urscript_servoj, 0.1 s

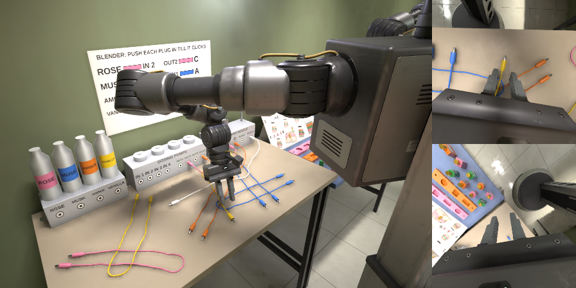R joints 116 25 -106 138 -70 12 -70, 374 -169 249, 0 0 -100, -100 -2 0, 26. L joints 83 66 -115 135 -72 -4 -9, 234 370 67, -33 -9 -94, -26 96 0, 26. Torso joints 792. Camera -393 519 590, 88 -16 -45, -19 -98 -2
servoj([2.0193, 0.4437, -1.8481, 2.4020, -1.2200, 0.2175, -1.2256]) # right
rq_move(194) # right
servoj([1.4563, 1.1578, -2.0127, 2.3535, -1.2559, -0.0636, -0.1632]) # left
rq_move(196) # left
set_torso([0.792])

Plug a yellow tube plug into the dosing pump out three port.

servoj([2.0198, 0.4430, -1.8476, 2.4021, -1.2200, 0.2182, -1.2248]) # right
servoj([1.4373, 1.1541, -2.0166, 2.3462, -1.2434, -0.0811, -0.1681]) # left
